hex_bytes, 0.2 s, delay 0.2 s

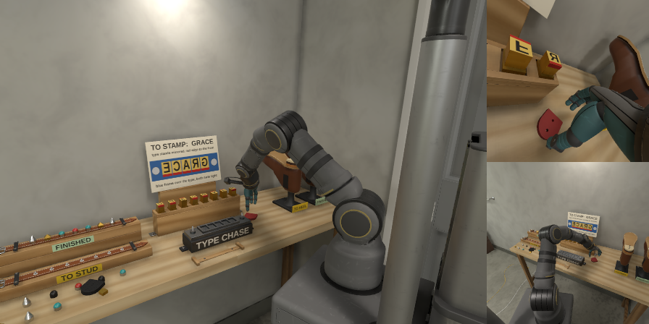R 35 471 1098, 0 100 0, 29 0 96, 63, tips 13 1 104, 18 77 105, 3 77 105. Base. Camera 527, 0 26 97, 100 -2 0

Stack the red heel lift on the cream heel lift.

7FB8048E38008008003C180081E8008007EE8008007EE800800800800
